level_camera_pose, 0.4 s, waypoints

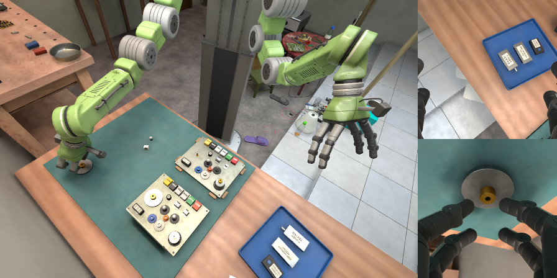R -414 626 352, -42 91 6, -15 0 -99, 25, tips 18 -21 147, 18 20 147, -18 20 146, -18 -20 146. L 366 398 265, 15 77 -62, -97 0 -24, 126, tips 18 74 147, 18 -74 147, -18 -74 147, -18 74 147. Base. Camera 1518, 6 80 60, 100 -8 0
R396656338458591506485500401025t500500500i500500500m500500500r500500500 L592599316515577438403500476126t500500500i500500500m500500500r500500500 B500500500

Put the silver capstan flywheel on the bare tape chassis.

R396660337458591506485500401025m500499500
